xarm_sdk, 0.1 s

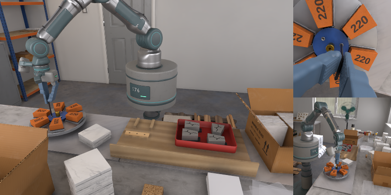R 628 -217 936, 1 -2 -100, 36 -93 2, 4. Base. Camera 1157 610 1353, -79 -44 -42, -49 87 -1
arm.set_servo_cartesian([627.5, -216.6, 936.3, 178.8, 0.1, 20.9])
arm.set_gripper_position(38)
base.move(0.0, 0.0, 0.0)

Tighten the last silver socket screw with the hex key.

arm.set_servo_cartesian([627.3, -216.1, 938.7, 178.4, 0.0, 22.4])
arm.set_gripper_position(0)
base.move(0.1, 0.0, 0.0)
